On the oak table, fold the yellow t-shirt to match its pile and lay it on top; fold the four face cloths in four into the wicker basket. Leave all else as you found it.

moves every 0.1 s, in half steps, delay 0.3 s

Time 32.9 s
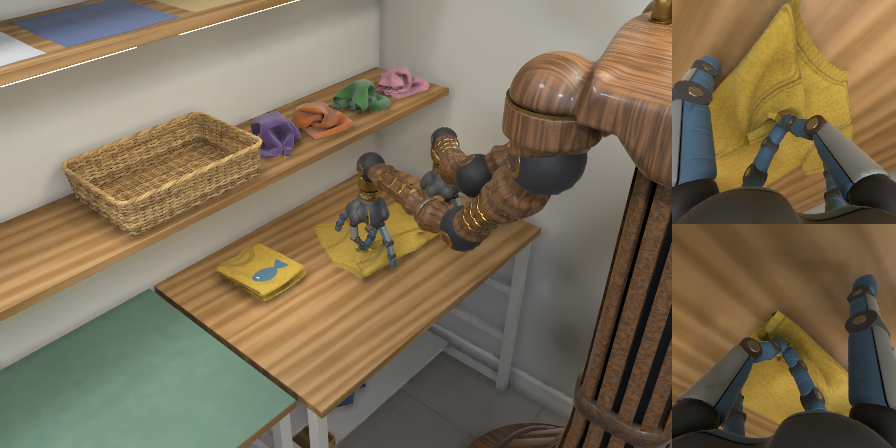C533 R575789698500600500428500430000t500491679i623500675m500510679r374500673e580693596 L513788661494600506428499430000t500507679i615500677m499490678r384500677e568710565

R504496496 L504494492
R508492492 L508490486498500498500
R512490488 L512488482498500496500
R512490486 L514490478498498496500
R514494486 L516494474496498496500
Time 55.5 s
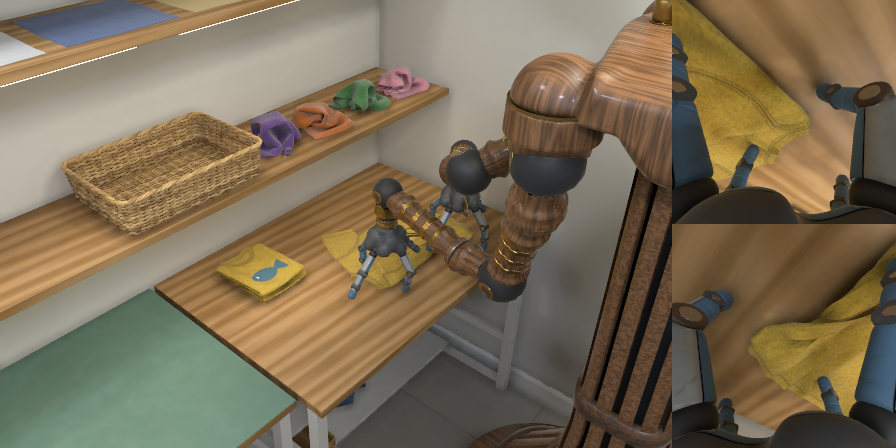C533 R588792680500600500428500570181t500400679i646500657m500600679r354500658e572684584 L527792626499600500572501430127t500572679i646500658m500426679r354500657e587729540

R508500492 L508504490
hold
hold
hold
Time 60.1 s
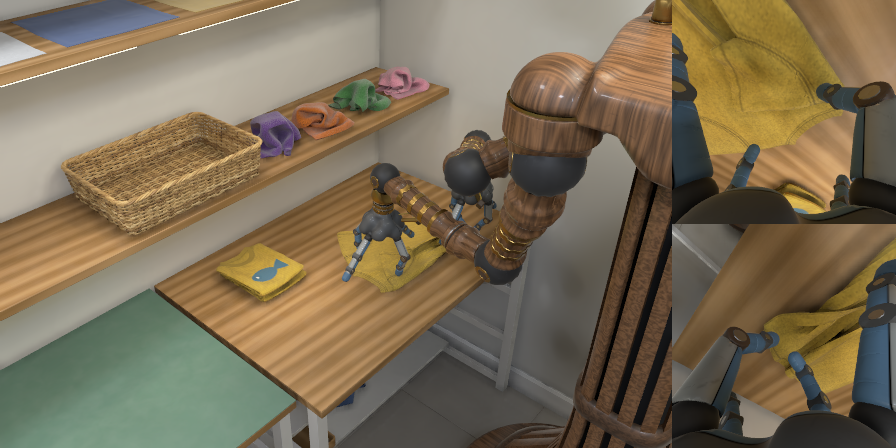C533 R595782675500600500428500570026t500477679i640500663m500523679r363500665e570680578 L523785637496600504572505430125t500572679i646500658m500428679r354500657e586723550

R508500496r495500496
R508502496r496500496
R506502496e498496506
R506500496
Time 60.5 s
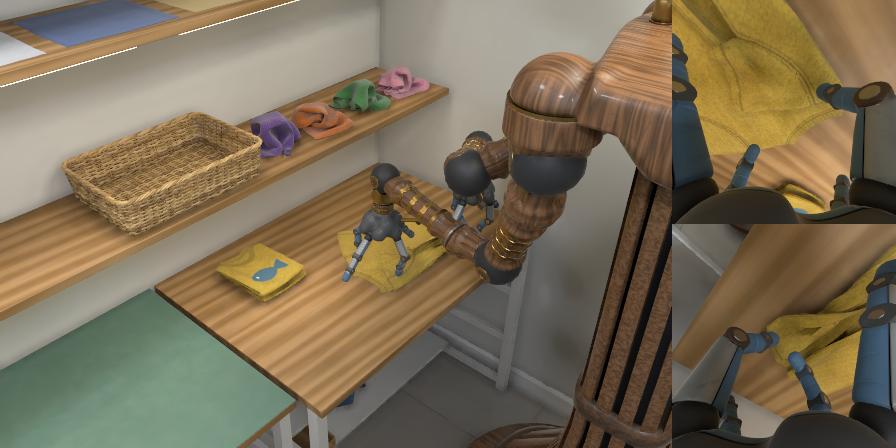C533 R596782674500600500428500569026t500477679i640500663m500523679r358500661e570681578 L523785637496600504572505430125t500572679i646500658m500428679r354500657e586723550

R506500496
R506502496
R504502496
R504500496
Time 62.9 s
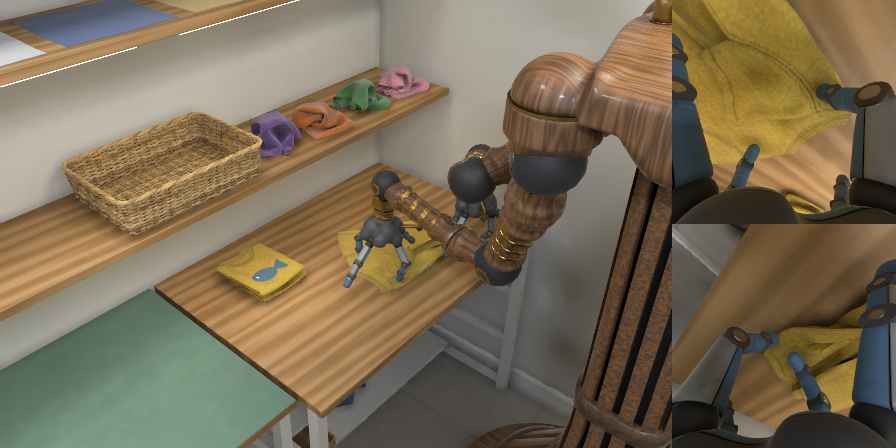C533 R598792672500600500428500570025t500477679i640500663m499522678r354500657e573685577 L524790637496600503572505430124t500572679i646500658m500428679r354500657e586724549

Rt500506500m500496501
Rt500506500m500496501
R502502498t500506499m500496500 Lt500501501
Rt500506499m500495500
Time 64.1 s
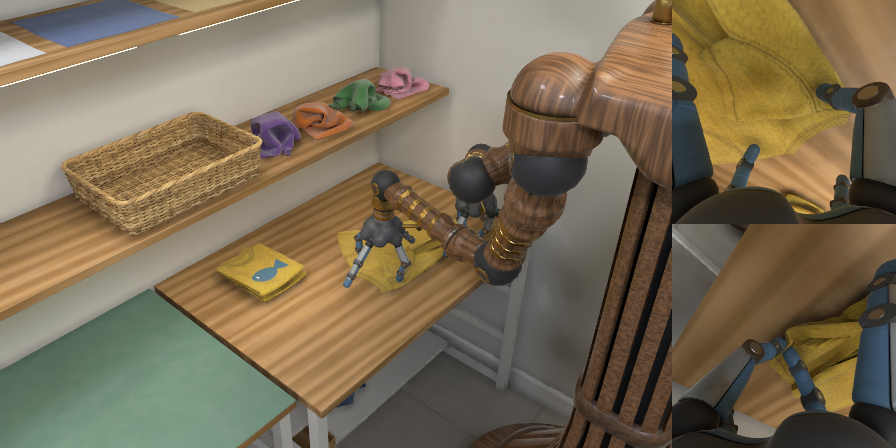C533 R598791672500600500428500569000t500492680i640500663m500511679r354500657e573685578 L524790637496600503571505430125t500572679i646500658m500428679r354500657e586723549

Ri492500506r508500506
Ri492500506m500456462r508500506
Ri492500506r508500505 Lt500501500
Ri492500505r508500505
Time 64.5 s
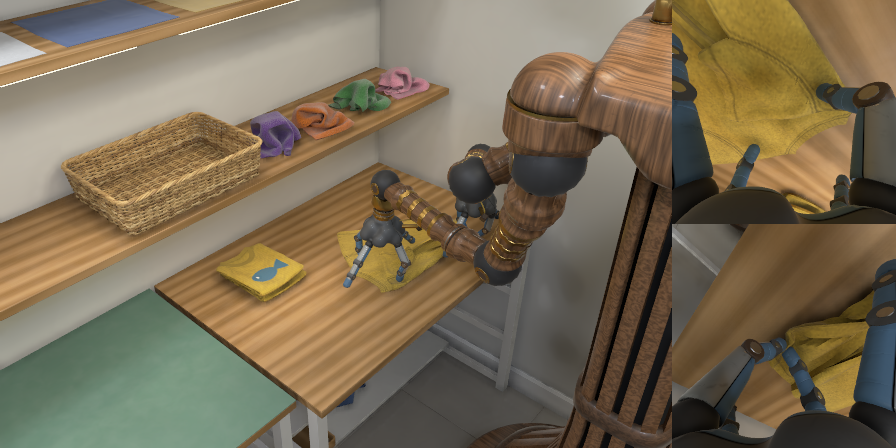C533 R598791672500600500428500569000t500492680i639500664m500510679r361500663e573685578 L524790637496600503571505430125t500572679i646500658m500428679r354500657e586724549

Rt500533475i492500505r508500505
Rr508500505
Ri494500503r508500505
Rr509500504
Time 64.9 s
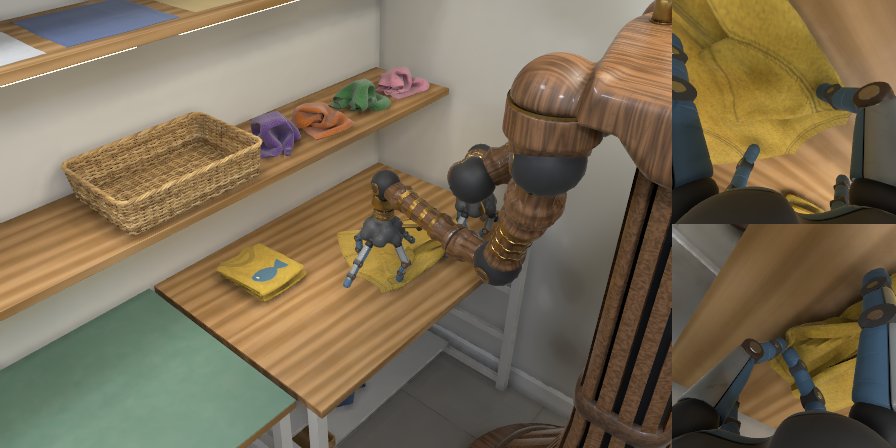C533 R598791672500600500428500569000t500492680i629500671m500510679r371500669e573685578 L524790637496600503571505430125t500572679i646500658m500428679r354500657e586724549

Ri496500502r507500504
Ri496500502r505500502
Ri496500502
hold
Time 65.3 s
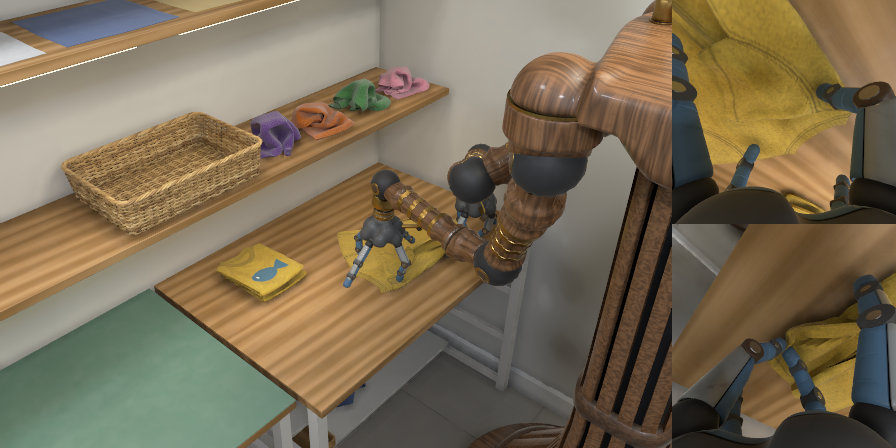C533 R598791672500600500428500569000t500492680i622500674m500510679r381500675e573685578 L524790637496600503571505430125t500572679i646500658m500428679r354500657e586724549

Ri497500501
hold
R504502496i498500501
R510500492 L506502494
R516496486 L512502488
R522494482e498496494 L518502482
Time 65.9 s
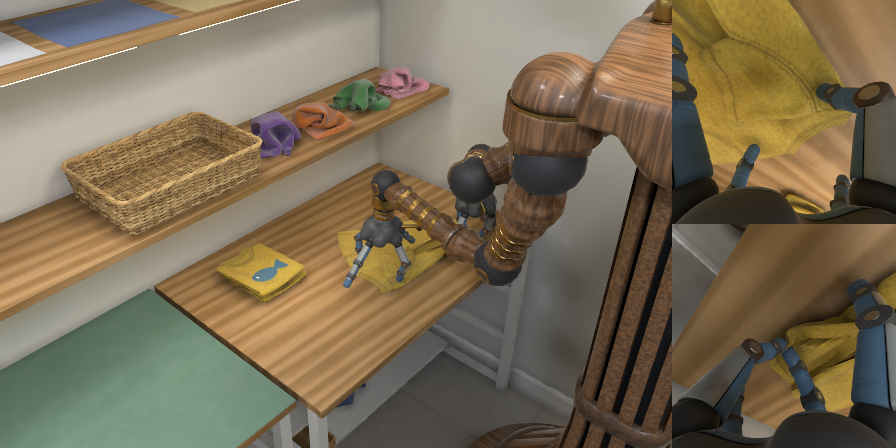C533 R598791672500600500428500569000t500492680i616500677m500510679r384500677e573685578 L524790637496600503571505430125t500572679i646500658m500428679r354500657e586724549

R526492480 L520502480t500502500
R528490478 L520502478
R530490474 L522502476t500503500
R532492472 L526502474
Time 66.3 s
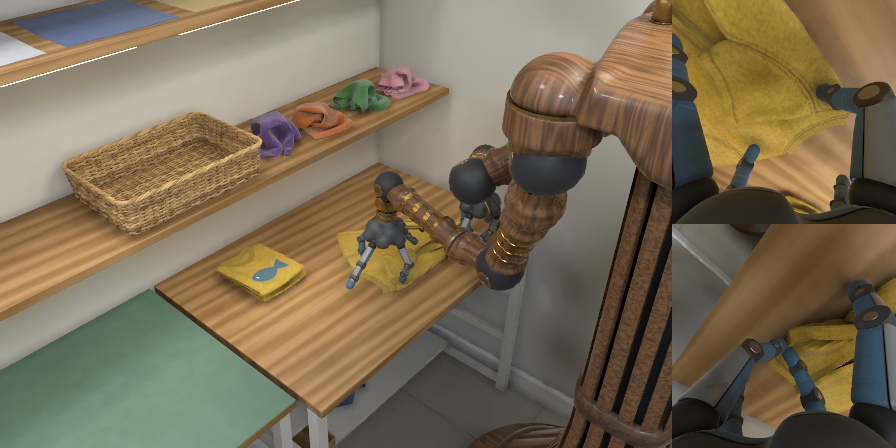C533 R602791670500600500428500569000t500492680i616500677m500510679r384500677e573685576 L527790635496600503572505430124t500571679i646500658m500428679r354500657e587725546

R534494472 L526502474
R534496470 L526502474
R534496468e502500488 L526502474
R534498470 L528504472
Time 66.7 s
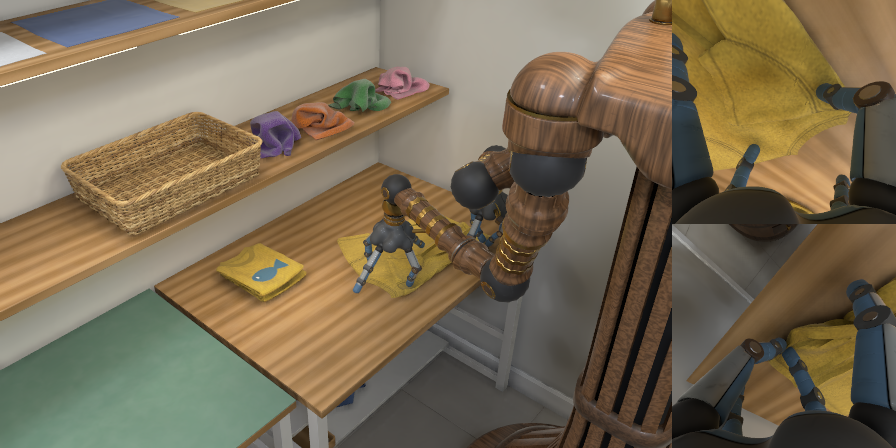C533 R609789664500600500428500569000t500492680i616500677m500510679r384500677e573686572 L531790630496600503572505430125t500572678i646500658m500428679r354500657e588728540

R532500470 L526504472
R532502470 L526502474
R530502472 L524502476t500503501
R526500474 L522502478e504508476
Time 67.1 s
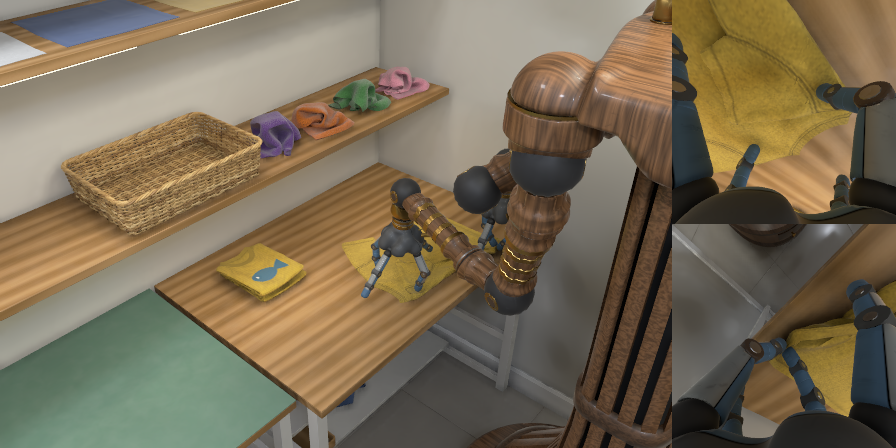C533 R616789658500600500428500569000t500492680i616500677m500510679r384500677e574686568 L537791625496600503572505430124t500572678i646500658m500428679r354500657e589731532

R522502474 L520504480
R520502478 L516504482
R518500482 L514504486
R510500490 L508504490
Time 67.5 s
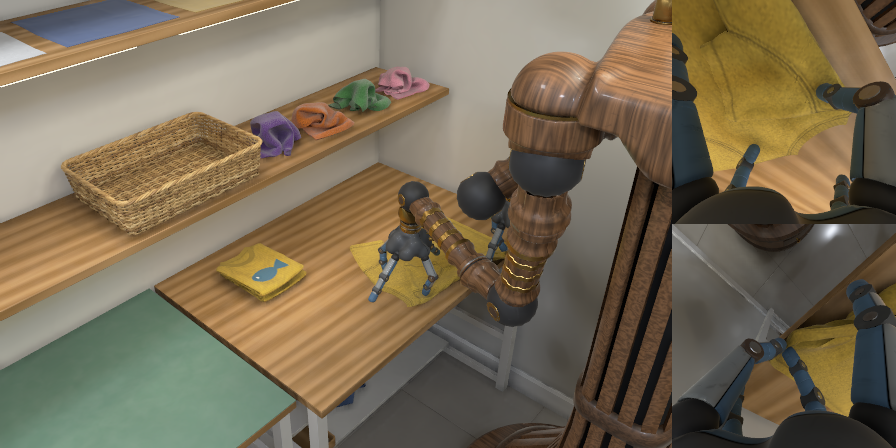C533 R622789652500600500428500569000t500492680i616500677m500510679r384500677e576688564 L541790620496600503572505430125t500572679i646500658m500428679r354500657e590734526

hold
hold
hold
L502502498
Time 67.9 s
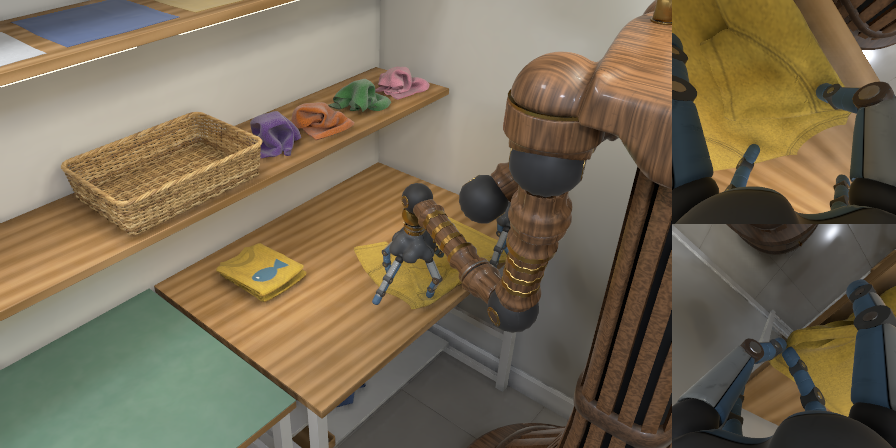C533 R625790649500600500428500569000t500492680i616500677m500510679r384500677e577689562 L544791618497600503572505430125t500572679i646500658m500428679r354500657e589735522

hold
R502500500
hold
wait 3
R496494502496500496500
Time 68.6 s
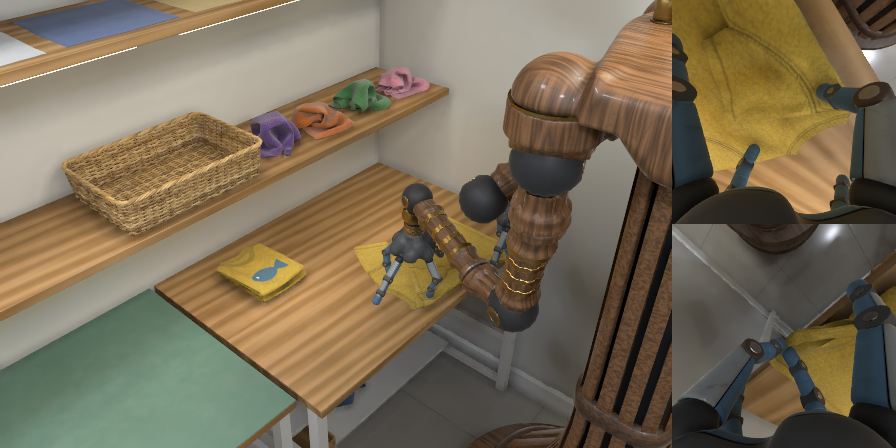C533 R625790649500600500428500569000t500492680i616500677m500510679r384500677e577689562 L544791618497600503572504430125t500572679i646500658m500428679r354500657e589735522

R492488506492500492500
R490484510488500488500
R488484512486500486500e486486532
R486484514486500486500e486486534
R484484516486500484500
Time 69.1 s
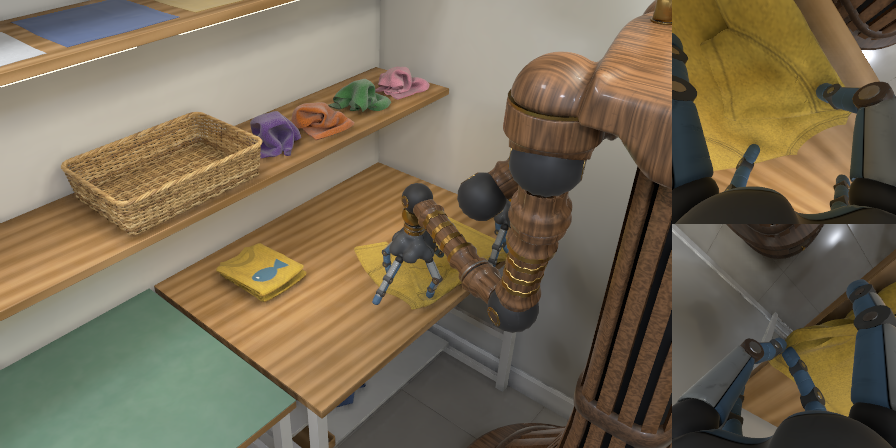C533 R624788650504600496428506569000t500492680i616500677m500510679r384500677e576688563 L544790618497600503572504430125t500572679i646500658m500428679r354500657e589735522

R480486520484500482500
R478490522482500482500
R478496524482500480500
R476500524482500480500
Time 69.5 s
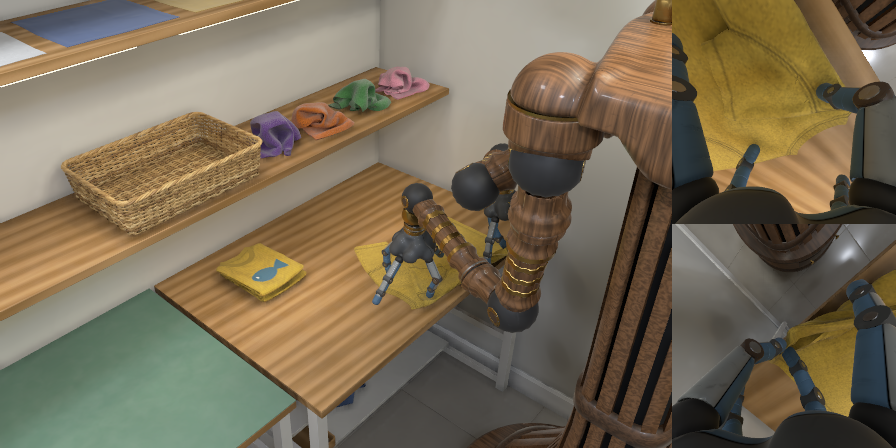C533 R621785653516598485430522568000t500491680i616500677m500509679r384500677e573685570 L544790618497600503572504430125t500572679i646500658m500428679r354500657e589735522

R478504524482500482500
R480508522482500482500
R480512520482500484500
R482514518484500484500
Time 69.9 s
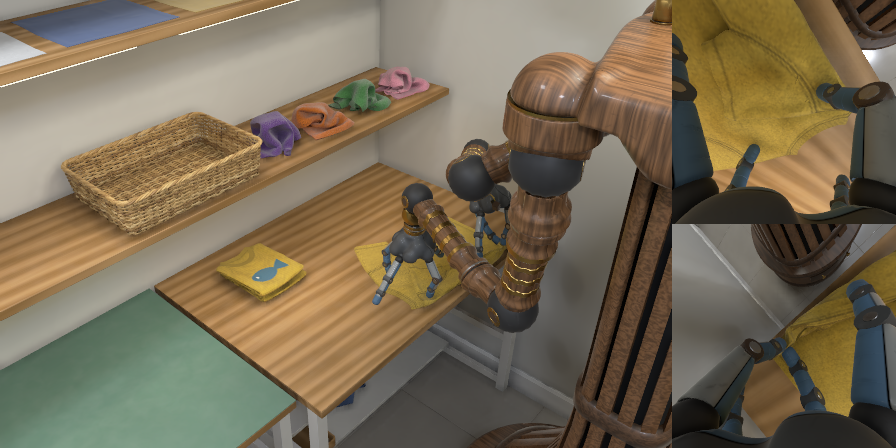C533 R616784658530591471435542563000t500491680i616500677m500509679r384500677e573685581 L543790618497600503572504430125t500572679i646500658m500428679r354500657e589735522

R486514516486500484500
R488514512488500488500e516506556
R488512510490500490500e514502552
R490510508492500492500
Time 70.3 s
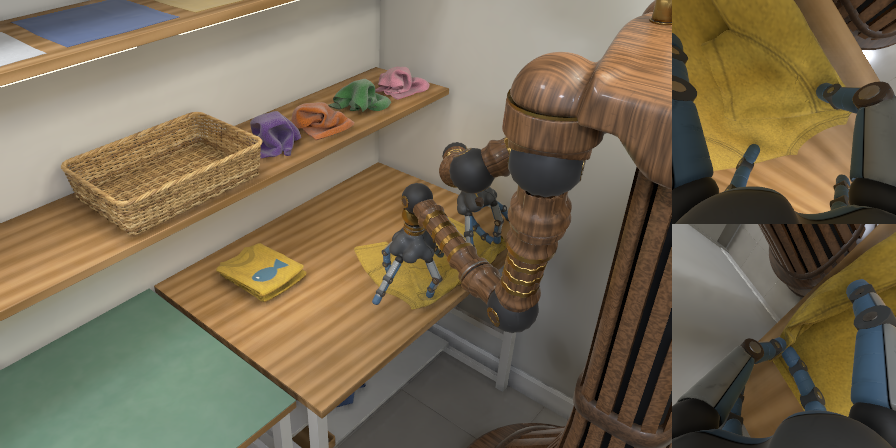C533 R612787662542581460442558556000t500491680i616500677m500509679r384500677e576688593 L544790618497600503572504430125t500572679i646500658m500428679r354500657e589735522

R496506504496500496500
hold
R500498498
R500498498500500500500
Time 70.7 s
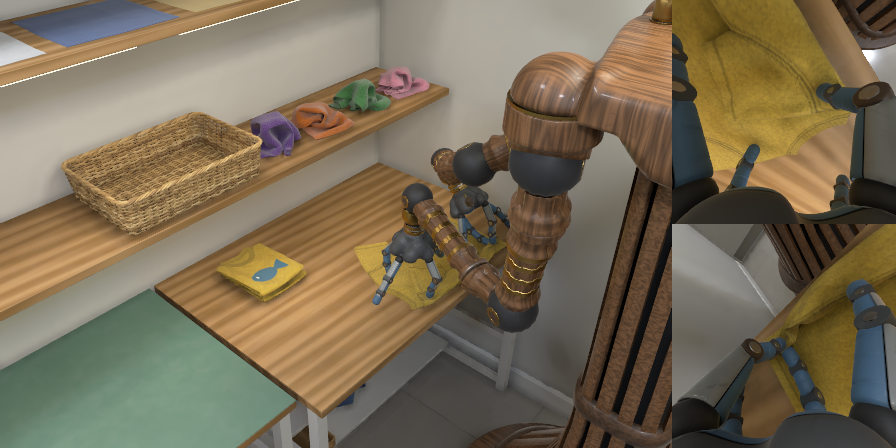C533 R610789665548574454446567552000t500491680i616500677m500509679r384500677e579689604 L544791618497600503572504430125t500572679i646500658m500428679r354500657e589735522

hold
Rt500533475m500457464
R500498500t500523482i508500496m500468475r492500497
R498494500t500503493i520500488m500492491r483500491
R498492500t500489499i521500488m500511500r478500487 Lt500502500
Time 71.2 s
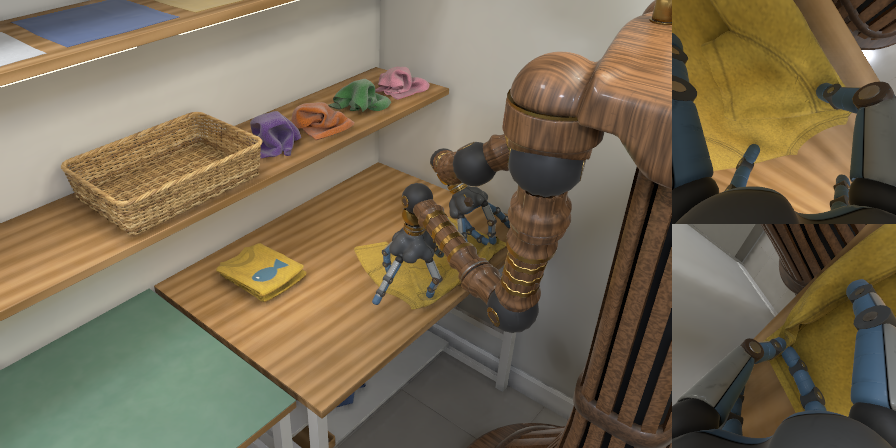C533 R610789665548574453447567552000t500491680i616500677m500509679r384500677e580689604 L544790618497600503572504430125t500572679i646500658m500428679r354500657e589735522

R498492500t500488500i516500489m500515502
R498494500t500487502i514500489m500517504r485500489
R498494500t500495501m500508502r491500492
Rm500501500
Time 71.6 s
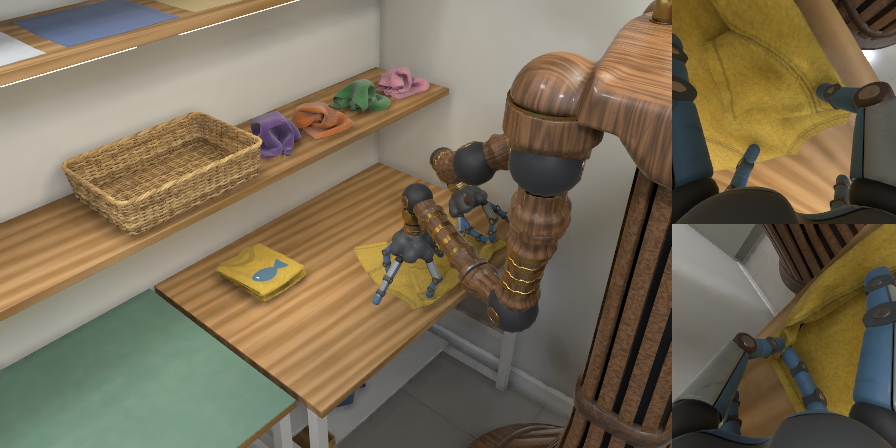C533 R609788665548574453447567552006t500486677i635500667m500511676r366500667e580689605 L544791618497600503572504430125t500572679i646500658m500428679r354500657e589735522

Rt500502500
Rt500501500
hold
hold
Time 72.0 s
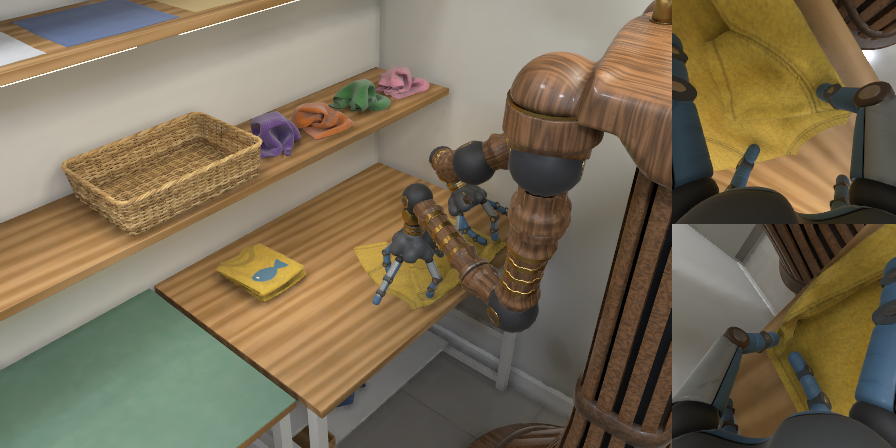C533 R609787666548574453447567552026t500477679i645500658m500523679r355500658e579689605 L544791618497600503572504430125t500572679i646500658m500428679r354500657e589735522

hold
Le488502496
hold
Le484502492
hold
Le486502494
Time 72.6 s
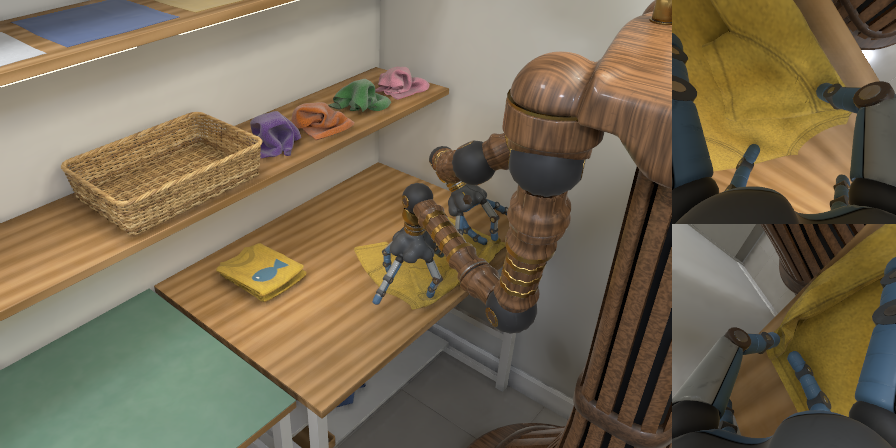C533 R609788666548574453447567552024t500478679i646500658m500522679r354500657e579689605 L544791618496600503572504430125t500573679i646500658m500428679r354500657e588735522

Rt500499500m500501500 Lm500501500
R500496500502500502500 L500498496t500494500m500506500e488502496
R496490502502500504500 L500490496t500488500m500512500
R494486504504500504500 L498482496t500488500m500512500
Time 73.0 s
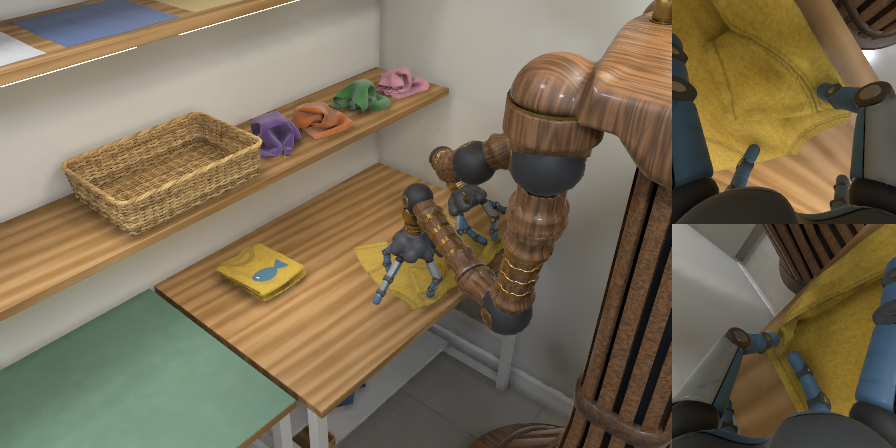C533 R609788666548574453447567552024t500478679i646500658m500522679r354500657e579689605 L544791618496600503572505430126t500573679i646500658m500428679r354500657e586735521

R494486506506500504500 L500478500t500488500m500512500
R494486508506500506500 L498476502500500500500t500488500m500512500
R492484508506500506500 L496476502t500488500m500512500
R490484510506500506500 L492476506t500488500m500512500
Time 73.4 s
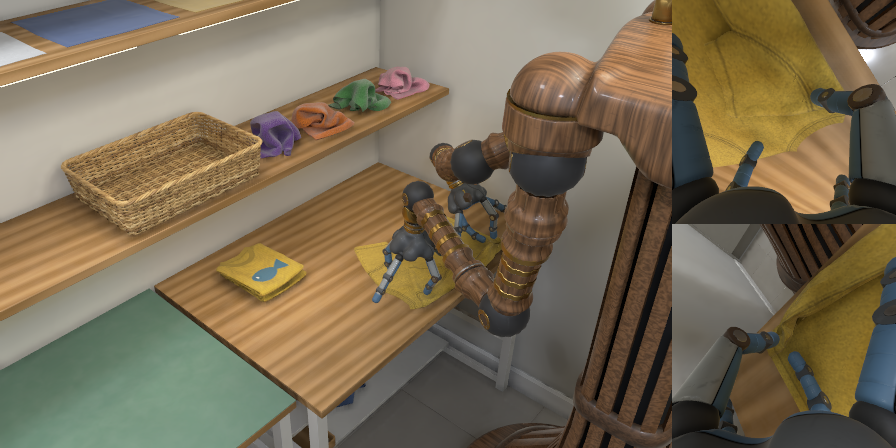C533 R608786667546576455445564553026t500477679i646500658m500523679r354500657e578688604 L543788618496600503572505430103t500562679i646500658m500439679r354500657e584736520

R490484510506500506500 L490478510t500488500m500512500
R490484512508500508500 L488480514t500488500m500513500
R488482512508500508500 L486482518t500488500m500513500
R488482514508500508500 L482486522500500498500t500488500m500513500
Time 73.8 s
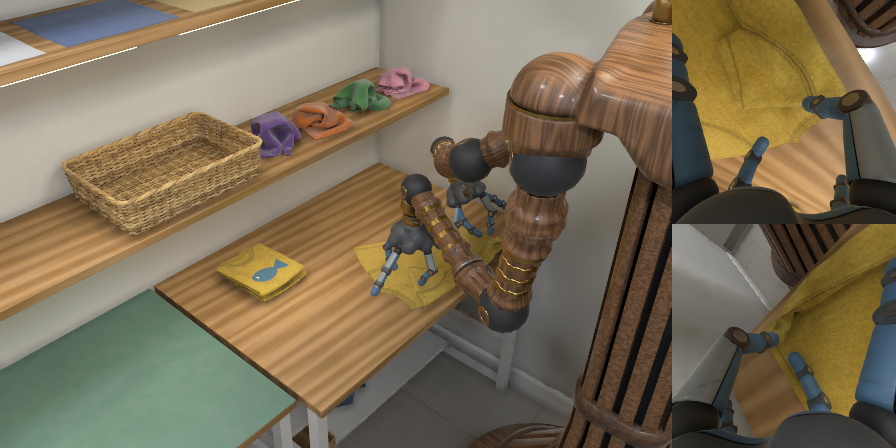C533 R606783669543580459442559556026t500477679i646500658m500523679r354500657e576685602 L542783620496600503572505430074t500546679i646500658m500453679r354500657e584735522

R488484516508500508500 L480488526t500488500m500513500
R486486516508500510500e490482504 L478488532t500498500m500503499
R484486518510500510500e490482504 L478490534t500490496i496500503m500515493r504500503
R484488520510500508500e494486504 L478494534t500497500i500500499m500504500r500500501
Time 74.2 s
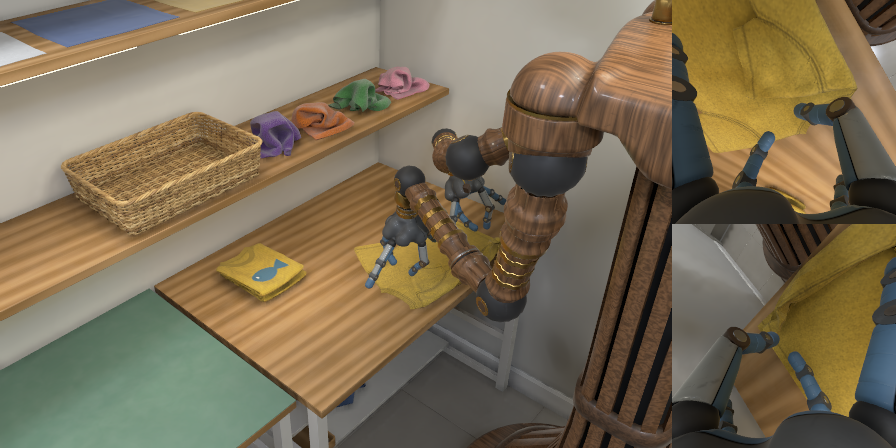C533 R603780673538585464439552559026t500477679i646500658m500523679r354500657e574683600 L538780624497600503572504430044t500531679i646500658m500468679r354500657e584733529

R484490520510500508500 L478494536t500494498i499500500m500508497r501500501
R484490520510500510500 L480494536500500500500t500486492i496500504m500520489r504500504
R482492522510500510500 L480496536t500500501i502500499m500499502r499500499
R482494522510500510500 L480498536t500497499i499500501m500505498r501500501
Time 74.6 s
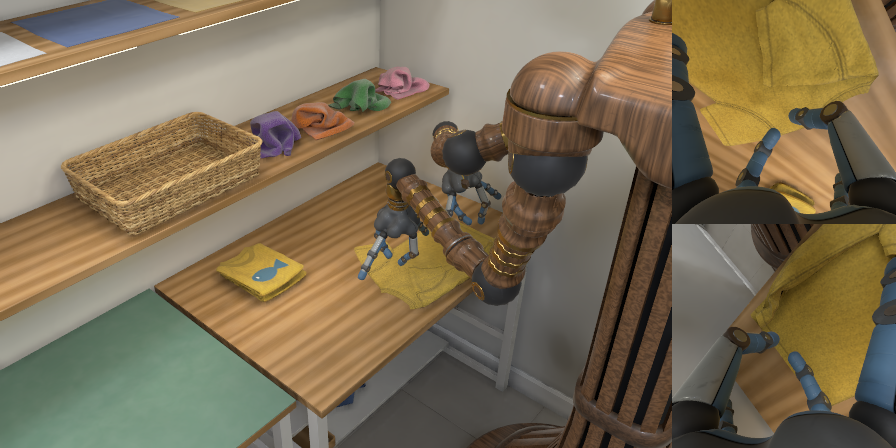C533 R599777677532590470435544563026t500477679i646500658m500523679r354500657e572679600 L533778632497600503572504430026t500523678i644500659m500478677r356500659e583729538

R482498520510500510500 L482498534t500492496i496500504m500512493r504500503
R482500520510500510500 L484498534500500500500t500502501i501500499m500498501r498500498
R482500520510500510500 L484500532t500507505i503500497m500488507r497500497
R484500520510500510500 L484502530m500484509
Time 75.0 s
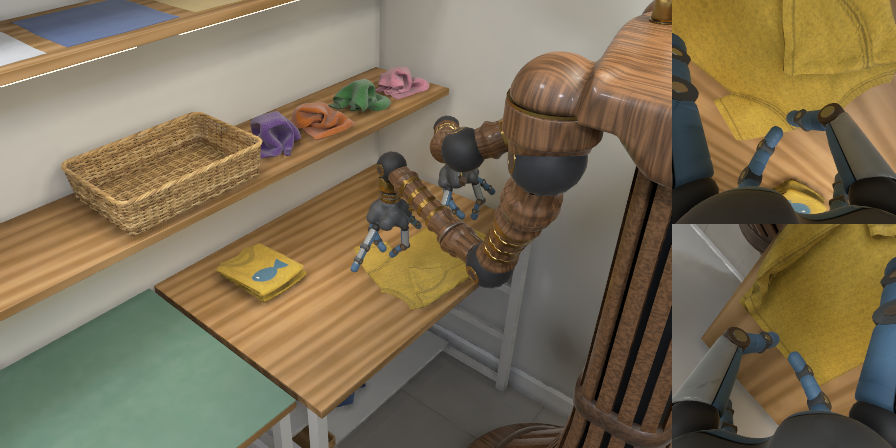C533 R594776683525594476433534566026t500477679i646500658m500523679r354500657e571677600 L528778641498600502572503430013t500518676i643500660m500486674r357500660e581724548

R484502518508500510500e500496510 L486504530
R484504518508500510500e500494510 L486504530
R484506518510500510500e500496508 L486506528500500500500t500501500
R484506516510500508500 L486508528
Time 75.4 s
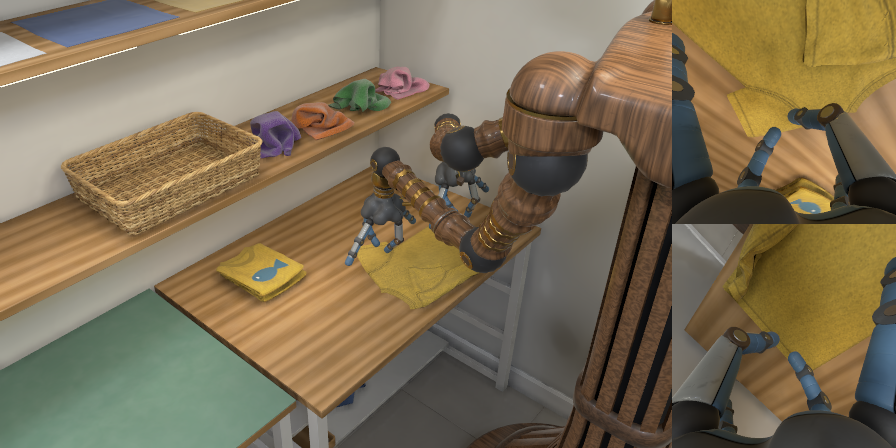C533 R590777688518597483430525568026t500477679i646500658m500523679r354500657e571676600 L525779648498600502572502430023t500522679i645500658m500479678r355500658e578719556

R486506514508500508500 L488510526
R486506514508500508500 L488508524
R488508514508500508500 L488508522
R486508512508500508500 L490510520
